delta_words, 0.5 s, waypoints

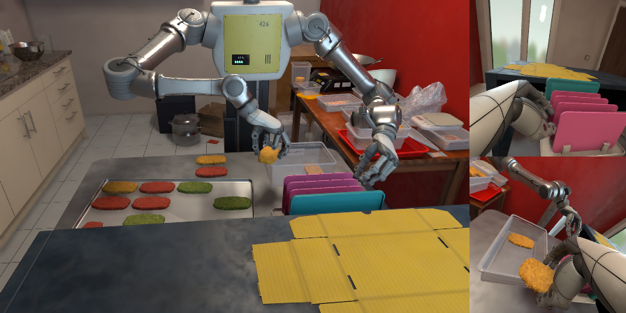R 106 490 912, 2 100 -1, 96 -2 -27, 56, tips 12 12 134, 26 84 136, 7 84 135, -11 45 62. L 346 496 774, -66 68 -32, -26 19 95, 15, tips 16 -35 134, 26 -66 135, 6 -66 136, -11 -43 71. Base. Camera 614, 0 48 87, 100 1 0

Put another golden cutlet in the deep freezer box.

R right 59 down 3 away 46 ccw 17 close 15t499508500i500496500m500496499r500499501 L right 0t500500500i500500501m500500500r500500500 B500500500
